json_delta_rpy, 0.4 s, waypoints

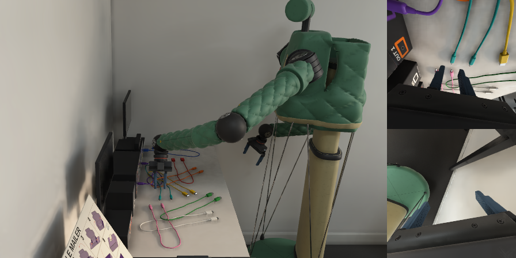R 247 -225 -5, 33 -15 -93, 68 -65 34, 110. L 710 412 62, -8 44 -90, -99 -17 0, 33. Base. Camera 413 2043 889, 9 -95 -31, -99 -11 4

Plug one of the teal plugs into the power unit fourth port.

{"right": {"position": {"x": 0.1, "y": 0.2, "z": 0.0}}, "left": {"position": {"x": -0.3, "y": 2.8, "z": -45.1}, "rotation": {"roll": -0.5, "pitch": -0.1, "yaw": 0.0}, "grip": 0.25}}
